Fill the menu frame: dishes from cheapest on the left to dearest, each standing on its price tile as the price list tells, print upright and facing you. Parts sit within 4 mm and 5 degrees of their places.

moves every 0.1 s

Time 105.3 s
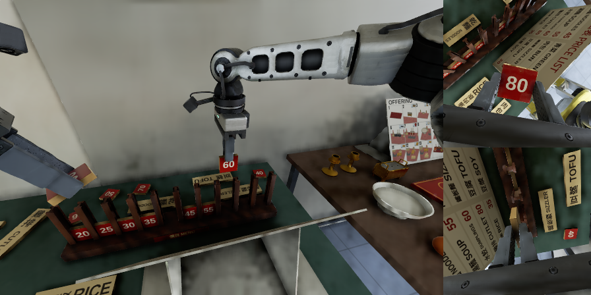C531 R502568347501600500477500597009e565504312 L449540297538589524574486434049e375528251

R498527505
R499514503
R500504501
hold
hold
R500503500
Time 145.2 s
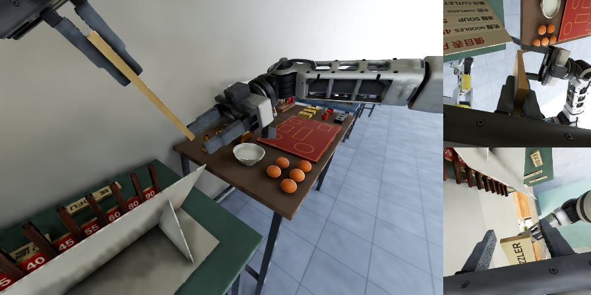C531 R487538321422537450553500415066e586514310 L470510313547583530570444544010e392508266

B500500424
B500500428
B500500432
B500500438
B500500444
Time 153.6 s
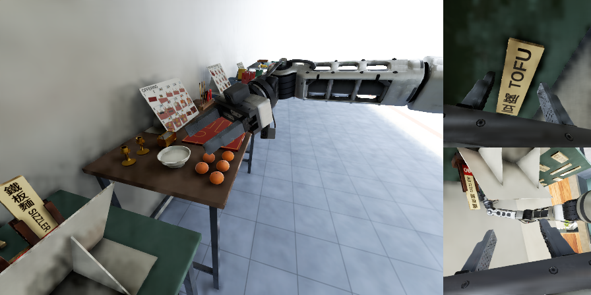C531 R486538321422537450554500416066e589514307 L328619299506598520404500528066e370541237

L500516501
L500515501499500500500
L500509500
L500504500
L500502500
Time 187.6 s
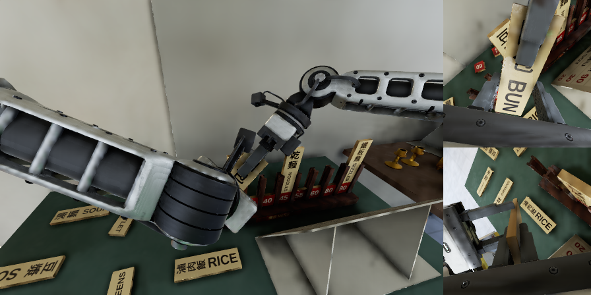C531 R509560325438575477532551580010e603519298 L503568323518565574572542445049e424509289

hold
hold
L500499500500500500517
hold
hold
hold
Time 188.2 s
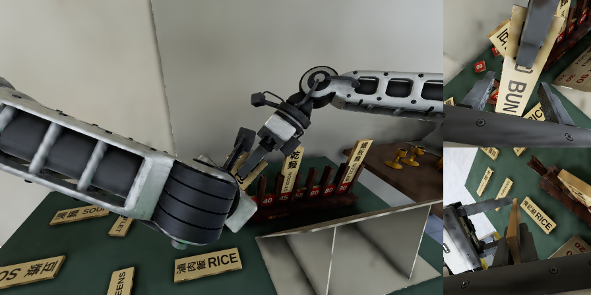C531 R509560325438575477532551580010e603519298 L503567323518565574572542445066e424509289

R502502504 L496497493499499499500
R504506511 L489489481497498499500
R503507513503498498500e494497504 L474490481491495497500e472491486
R500504511508493494500 L454499495484491495500e451502479
R493499508512489490500 L440509508480488494500e441514475
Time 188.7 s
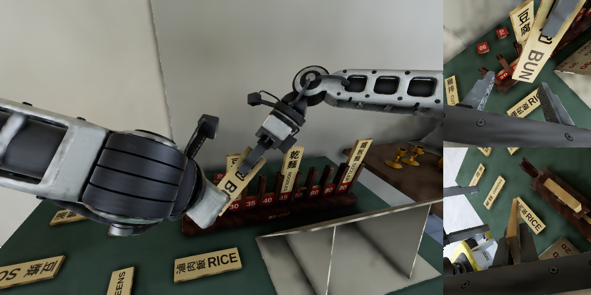C531 R509562330444580479529542586010e600518300 L488565318515576563579529446066e412507284

R486494505514487488500 L437516516480488495500e446520474
R482489501515485486500 L439521520482488496500e457521475
R480486500515483485500 L441523521483488497500
R479485501514482485500 L442525522483488498500
R478485502512482485500 L443528523484488499500
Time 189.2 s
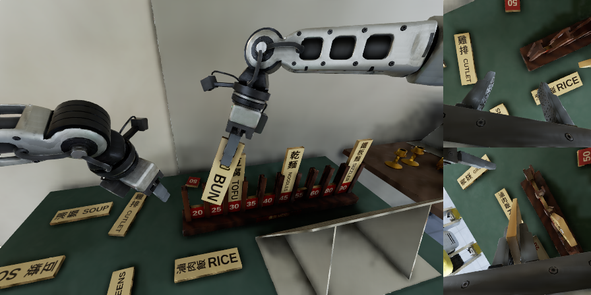C531 R499556331473596490507512599010e582504306 L455577329510592537592506460066e390519271

R480486503510482484500 L445532523485487500500
R483487504509482484500 L447534522486487500500
R488491508507485487500 L450538521486488501500
R495497514505489491500 L454543520487488502500
R501503520503493494500 L462548518488489502500e512520516
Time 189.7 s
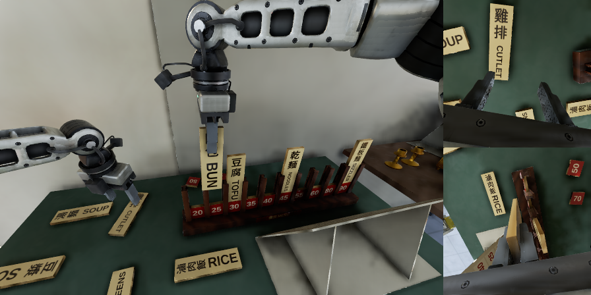C531 R493551336499600500480500598010e561497309 L427599341503599512598499482066e388530272

R503506523 L470551514489490502500e516520518
R503506522 L480547509492492502500e515521516
R502505518 L490538504495495502500e512521511
R501503512 L497525502497497502500e509515507
R501501505 L500511501e505506504
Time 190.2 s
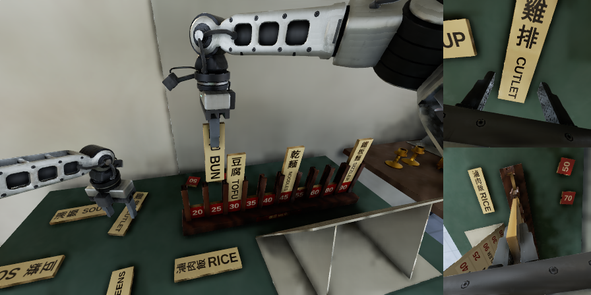C531 R494553345500600500479500598010e557500311 L419618344500600499600500493066e395540280

hold
hold
R500500500
R500502500 L500501500
R500505500 L500503499
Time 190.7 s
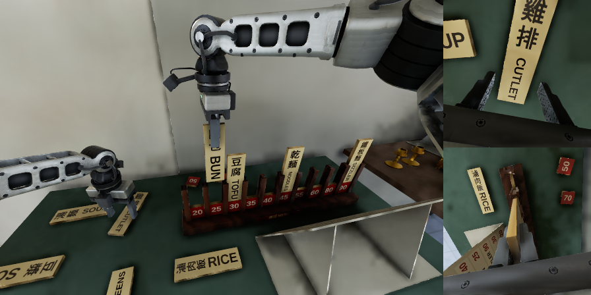C531 R494554345500600500479500598010e557500311 L420619344500600500600500493066e396540280

R500508500 L500506498
R500510500e500500501 L500508499
R500513500 L500509500
R499519500 L500509500
R500528500 L500508500
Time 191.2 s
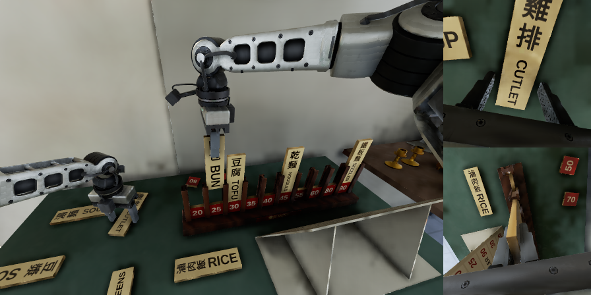C531 R493563345500600500479500598010e558502312 L419624343500600500600500493066e396543280

R500537500 L500506500
R500536500 L500504500
R500527500
R500515500
R500506499
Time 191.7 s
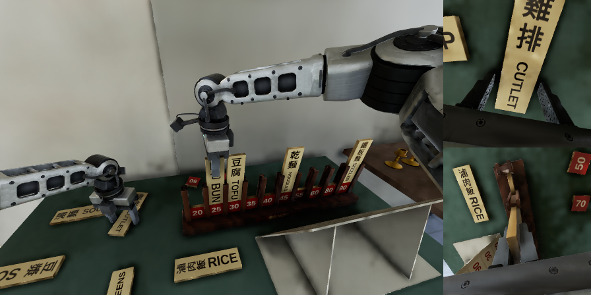C531 R494577345500600500479500598010e558509315 L419625343500600500600500493066e397544281

hold
hold
hold
R500501500500500500520 L500500500500500500470
hold
hold
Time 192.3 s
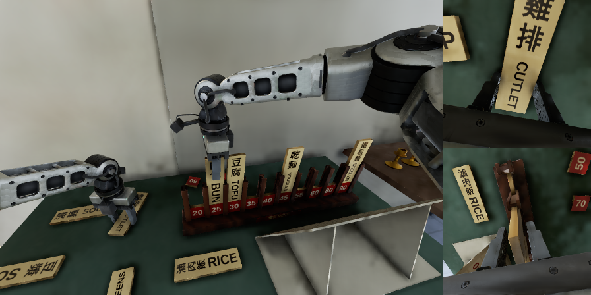C531 R494577345500600501479499598030e558509315 L419625343500600500600500493049e397544281

hold
hold
hold
R500484500 L501482500501501499500
R500468500 L503463500502504497500
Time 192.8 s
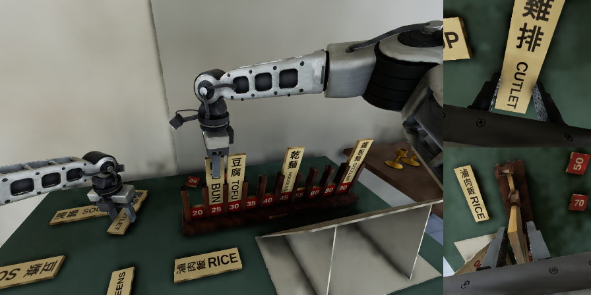C531 R494572345500600500479500598030e558508315 L420620343501600501600499492049e396542280

R500457499500502501500e500480491 L510449496504511491500
R500454498498506502500 L519445492507518486500
R500457492495518506500 L531448487512524482500
R501464485492531511500 L542456481515528479500
R502472479489538513500 L550465477519529479500
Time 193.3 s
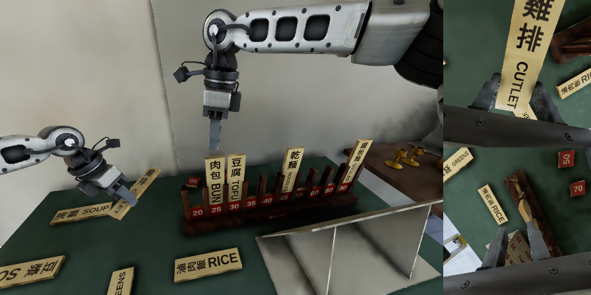C531 R494551341487599494513508599030e563500310 L436593337534593515584478450049e384535267

R501478475486541514500 L554471474522528480500
R501484473483542513500e533495487 L556475473524526481500
R501488473480541511500e532496486 L556477472525524482500
R500493476478538510500e528501488 L555477472525520484500
R499496479478533509500 L551476474523516486500
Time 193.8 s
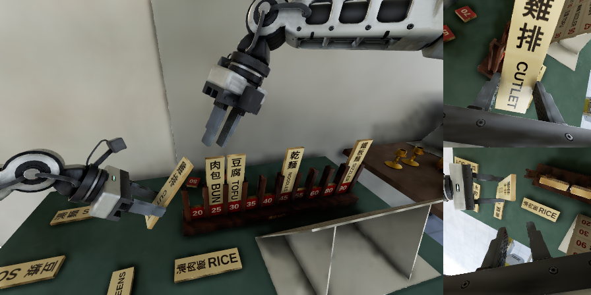C531 R494544327457588482570545555030e580498303 L465580322569566529546490412049e376541255

R497501485482525506500 L540478478517511490500
R494506491488516504500 L528482484511507494500e501499501
R490515494493508502500 L515490492506503497500e501497502
R487522494 Le499498500
R483527493
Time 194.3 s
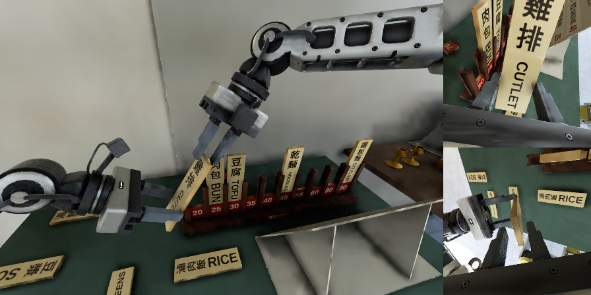C531 R489550322448583479577556531030e584500303 L476573316576556532538500408049e376541255

R482527493
R486522494
R491515496
R496508498
hold
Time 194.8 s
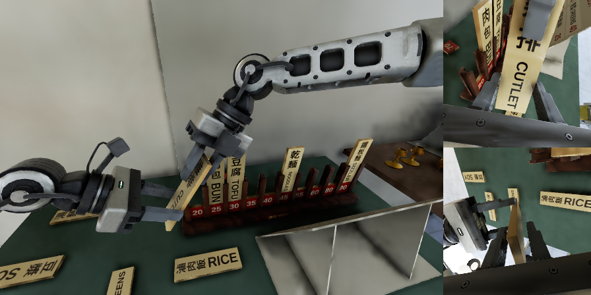C531 R483559319448583479577556531030e579502307 L476573316576556532538500408049e376541255

hold
hold
R500499500500500500470
hold
hold
L500500500500500499500
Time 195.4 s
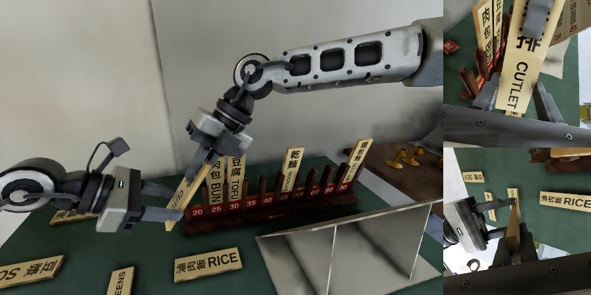C531 R484559319448583479577556531010e579502306 L476573316576556532538500408049e376541255

hold
hold
L501500500500500500517
hold
hold
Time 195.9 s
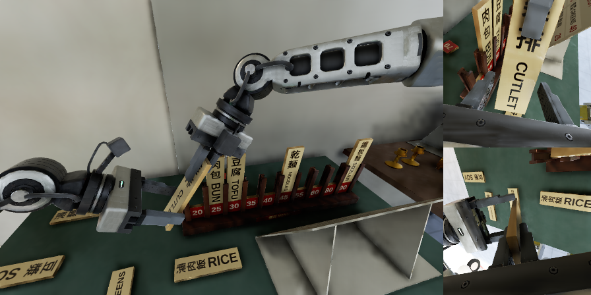C531 R483559319448583479577556531010e579502306 L476573316576556532538500408066e376541255

hold
R502502501 L498499499
R514510506501499500500 L491494496
R529519511502498499500e521509496 L483489493498500500500
R545524515505494498500e529513492 L478489490490496502500
R556524516508490497500e535517488 L475493486480491505500
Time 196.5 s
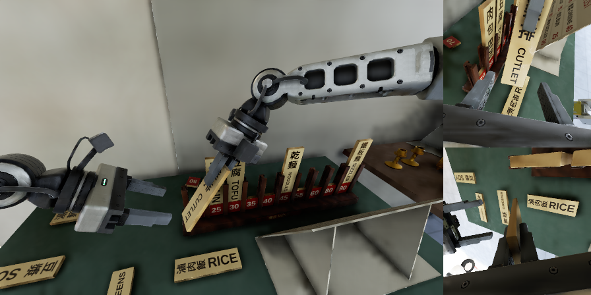C531 R495567324450584480576554537010e587507305 L469570313575559530540495409066e374539249

R563519515510487497500e538518482 L475501482473486508500
R567511513511484496500e537516477 L476509481471484510500
R569502510512481494500e535515474 L477515480471482511500
R570494509513479494500e532512471 L478519480472480512500
R569487508513478493500 L480523480474479513500
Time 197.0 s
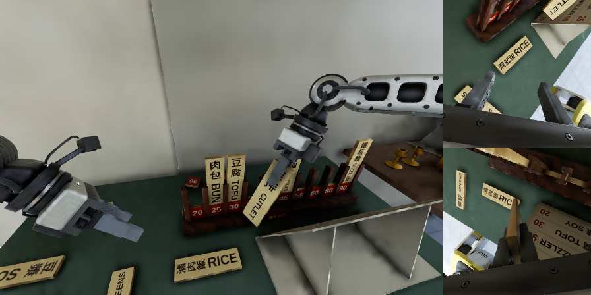C531 R532571330462591485562537569010e607516292 L456575303555582513569463438066e373533246

R567482507512477492500 L481525481475478514500
R566477508512475492500 L482528482477478516500
R565474509512474492500 L483531483480478516500
R564472512511473491500e507501488 L484535483483478516500
R561472517509471489500e502494493 L485538485484479516500
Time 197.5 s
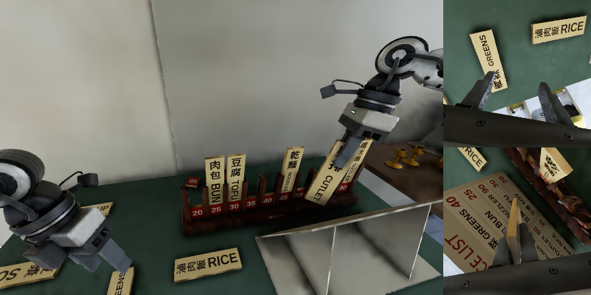C531 R568559335480598493525512596010e617521280 L446591293528596494595471488066e375532251

R557474527508471488500e495489504 L488541488487481516500
R552479538508472489500e489485513 L490542490490482515500
R538490548506477491500 L493539493492486512500
R524501554504484493500 L496535496495490509500
R512507549502492496500 L498528498497493506500
